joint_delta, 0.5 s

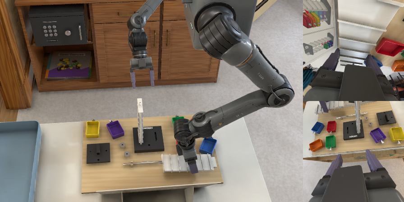R joints 1 54 -48 108 -46 -4 11, 243 -131 156, -5 71 -71, 100 7 0, 74. L joints -49 0 3 115 -7 -82 4, 73 255 81, -25 0 -97, 0 -100 -1, 80. Torso joints 678. Base. Camera 352 1223 1449, -8 -69 -72, -100 9 1

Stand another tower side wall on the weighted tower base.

R500501501502500499501500 L426671275581763734521490 T499 B500500500
